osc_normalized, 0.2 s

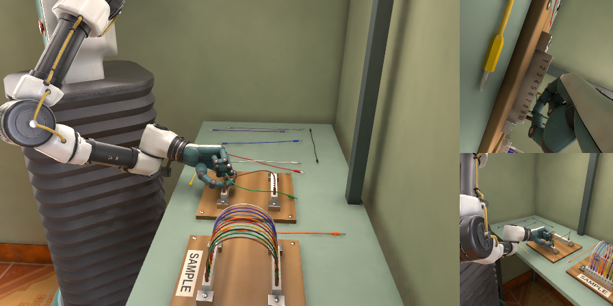R 194 -448 39, 1 -94 -34, 100 1 0, 0, tips 16 38 105, 19 52 109, 6 45 62, -10 43 56, -22 42 51. Base. Camera -186 -1141 513, 44 78 -44, 87 -49 -1

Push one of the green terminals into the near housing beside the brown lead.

[0.003, -0.001, 0.011, 0.000, 0.000, 0.000, 0.99, -0.025, -0.107, 0.063, -0.028, 0.113, 0.097, 0.000, 0.000, 0.000, 0.000, 0.000, 0.000, 0.000, 0.000, 0.000, 0.000, 0.000, 0.000]
